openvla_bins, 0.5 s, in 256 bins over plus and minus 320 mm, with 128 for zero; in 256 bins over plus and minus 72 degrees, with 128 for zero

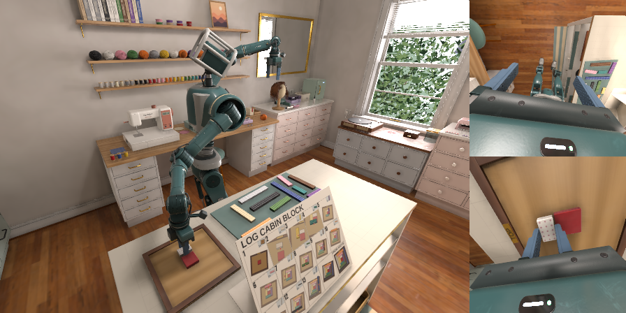R -191 342 802, -1 89 46, 61 36 -70, 29. L 254 -532 1436, 0 89 45, 41 41 -82, 110. Base. Camera 1555, 0 -89 -45

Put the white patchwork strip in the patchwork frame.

128 130 128 128 128 128 53 128 128 128 128 128 128 255 128 128 128
